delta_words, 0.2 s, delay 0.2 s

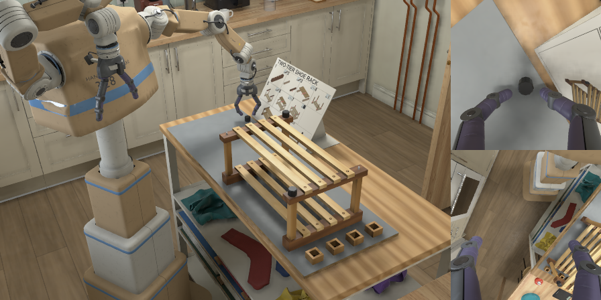R -332 635 1280, 0 100 0, 54 0 84, 126, tips 0 -74 146, 0 74 147. L 48 1106 2091, -1 100 0, 100 1 -3, 41, tips 0 29 146, 0 -28 146. Base. Camera 1161, -3 53 85, 100 5 0

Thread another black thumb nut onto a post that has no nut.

Ri500500500 L left 1 down 23 tipaway 0 close 1t500501500i500499500 B500500500
